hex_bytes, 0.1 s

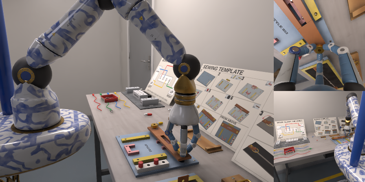R 138 312 554, 0 100 0, 75 0 -66, 22, tips 0 -18 146, 16 10 145, -16 11 146. Base. Camera 360, 0 22 97, 100 0 0

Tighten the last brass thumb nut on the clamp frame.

80B8057F57FE805ACDF43800800800800800800800800800800800800
